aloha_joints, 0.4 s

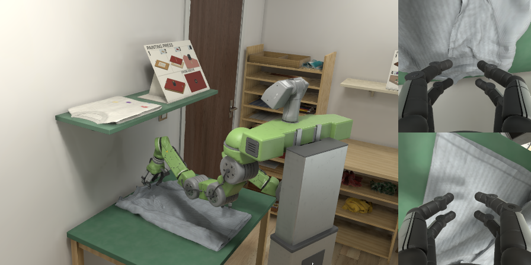R joints -33 -34 83 69 105 164 1, 371 -8 886, 0 0 -100, -75 67 0, 34, tips 18 -25 147, 18 25 147, -18 25 147, -18 -25 146. L joints 3 30 33 55 39 -123 -38, 694 241 920, 30 7 -95, -23 97 0, 40, tips 18 28 146, 18 -28 147, -18 -28 146, -18 28 147. Torso joints 660. Base. Camera -920 1141 1854, 76 -56 -33, -58 -81 5
[0.046, 0.519, 0.567, 0.959, 0.688, -2.155, -0.656, 0.32, 0.018, 0.028, 0.146, 0.018, -0.028, 0.147, -0.018, -0.028, 0.146, -0.018, 0.028, 0.147, -0.581, -0.586, 1.455, 1.196, 1.837, 2.866, 0.009, 0.27, 0.018, -0.025, 0.147, 0.018, 0.025, 0.147, -0.018, 0.025, 0.147, -0.018, -0.025, 0.146, 0.660, 0.000, 0.000, 0.000]

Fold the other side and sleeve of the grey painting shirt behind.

[0.047, 0.517, 0.568, 0.961, 0.689, -2.154, -0.658, 0.32, 0.018, 0.028, 0.146, 0.018, -0.028, 0.146, -0.018, -0.028, 0.146, -0.018, 0.028, 0.146, -0.583, -0.586, 1.456, 1.196, 1.836, 2.866, 0.010, 0.27, 0.018, -0.025, 0.147, 0.018, 0.025, 0.147, -0.018, 0.025, 0.147, -0.018, -0.024, 0.146, 0.660, 0.002, 0.023, -0.194]
